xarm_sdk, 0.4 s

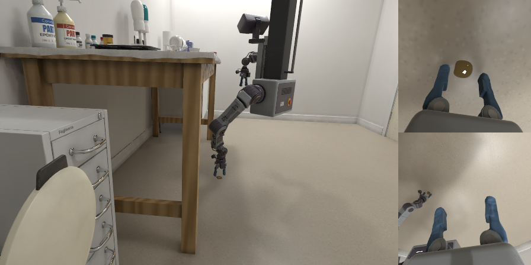R 380 -278 612, 0 0 -100, 0 -100 0, 72. L 243 188 30, 6 -4 -100, -51 -86 0, 54. Base. Camera -626 1457 765, 62 -74 -28, -76 -65 3
right.set_servo_cartesian([379.8, -278.1, 612.3, -180.0, 0.0, 0.0])
right.set_gripper_position(850)
left.set_servo_cartesian([242.9, 188.1, 30.3, 179.8, -4.1, -30.9])
left.set_gripper_position(635)
base.move(0.0, 0.0, 0.0)

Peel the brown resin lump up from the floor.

right.set_servo_cartesian([379.8, -278.3, 612.3, -180.0, 0.0, 0.0])
left.set_servo_cartesian([243.3, 188.4, 14.5, 179.9, -4.1, -30.9])
left.set_gripper_position(547)
base.move(0.1, 0.0, 0.0)
